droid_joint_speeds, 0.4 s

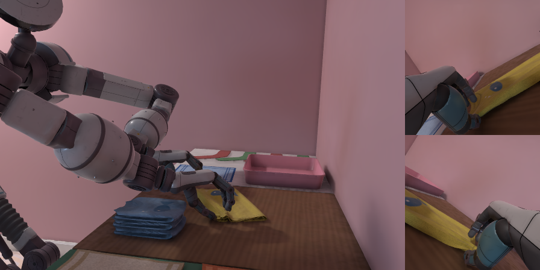R joints -59 138 60 106 -20 -38 116, 825 -47 34, 50 27 -82, 73 38 57, 30, tips 22 32 153, 30 82 155, 6 82 154. L joints 108 43 -111 127 0 -110 116, 679 184 38, 50 27 -82, -73 -38 -57, 28, tips 21 -34 153, 30 -82 155, 6 -82 155. Torso joints 358. Base. Camera 1053 -1128 401, -25 96 -14, 97 26 3

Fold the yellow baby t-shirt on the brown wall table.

[0.08, -0.05, -0.03, 0.10, 0.08, -0.02, -0.05, 0.74, -0.001, 0.011, -0.001, 0.000, -0.004, -0.001, 0.000, 0.000, 0.000, 0.02, 0.01, 0.05, 0.09, 0.05, -0.06, -0.03, 0.76, -0.001, 0.003, 0.000, 0.000, 0.000, 0.000, 0.000, 0.000, 0.000, 0.001, 0.000, 0.000, 0.000]
